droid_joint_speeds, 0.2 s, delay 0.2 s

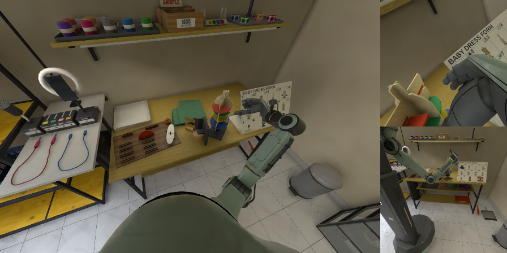R joints 59 36 99 55 -89 35, 595 -399 1092, 63 62 -47, 69 -72 -3, 104, tips 20 -6 149, 27 118 150, 5 118 150, -17 119 145. Torso joints 564. Base. Head -11 48. Camera 108 -15 1543, 66 -13 -74, -19 -98 0

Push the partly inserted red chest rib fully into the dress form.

[-0.02, -0.21, 0.65, -0.34, -0.11, 0.54, 0.09, 0.000, 0.000, 0.000, 0.000, 0.000, 0.000, 0.000, 0.000, 0.000, 0.000, 0.000, 0.000, 0.000, 0.000, 0.000, 0.00, 0.00, 0.00]
